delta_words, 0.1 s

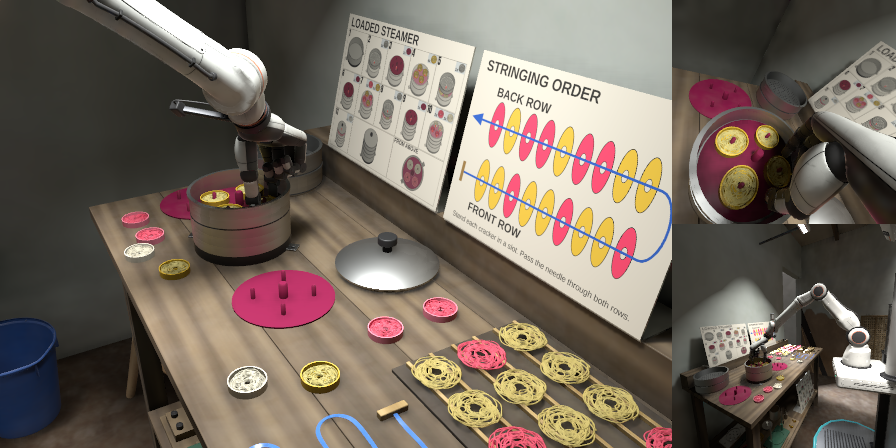R -143 510 1118, 0 100 0, 27 0 96, 40, tips 21 24 177, 21 108 178, 9 62 105, -14 57 93, -30 56 84. Base. Camera 613, -1 45 89, 100 1 0

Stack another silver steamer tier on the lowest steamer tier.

R up 6 open 1t500500500i500500500m500500500r500500501l500500500 B500500500
